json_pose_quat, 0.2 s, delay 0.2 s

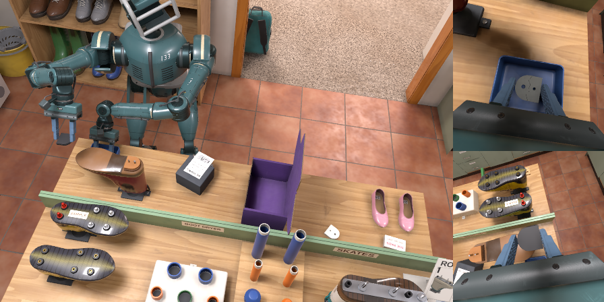R 582 -244 334, 54 -7 -84, -15 -99 -1, 46. L 440 -197 21, 54 -12 -84, -23 -97 -1, 53. Base. Camera 1430 242 1456, -58 5 -81, 1 100 5
{"right": {"position": [0.582, -0.244, 0.334], "rotation": [0.015, 0.957, -0.076, 0.281], "gripper": 0.046}, "left": {"position": [0.440, -0.197, 0.021], "rotation": [0.030, 0.952, -0.110, 0.285], "gripper": 0.053}, "base": [0.000, 0.000, 0.000]}

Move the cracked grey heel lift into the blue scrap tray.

{"right": {"position": [0.582, -0.244, 0.335], "gripper": 0.037}, "left": {"position": [0.440, -0.197, 0.026], "rotation": [0.030, 0.952, -0.111, 0.285], "gripper": 0.064}}
